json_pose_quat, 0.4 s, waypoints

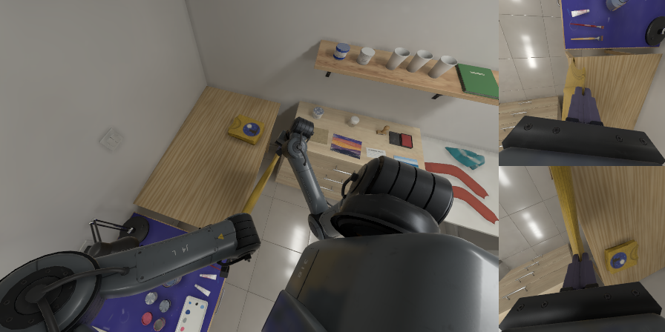R 301 -466 375, 24 3 -97, 97 8 24, 5. L 266 -32 378, 24 2 -97, 97 8 24, 4. Base. Head -56 65. Camera 194 -50 1066, 24 -35 -90, -83 -56 0
{"right": {"position": [0.301, -0.466, 0.375], "rotation": [0.081, 0.673, 0.729, 0.092], "gripper": 0.005}, "left": {"position": [0.266, -0.032, 0.378], "rotation": [0.079, 0.674, 0.729, 0.089], "gripper": 0.004}, "base": [0.000, 0.000, 0.000], "head": [-0.975, 1.131]}

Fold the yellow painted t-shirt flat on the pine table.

{"right": {"position": [0.303, -0.467, 0.375], "rotation": [0.081, 0.674, 0.729, 0.093], "gripper": 0.004}, "left": {"position": [0.267, -0.031, 0.377], "rotation": [0.080, 0.674, 0.729, 0.090], "gripper": 0.001}}
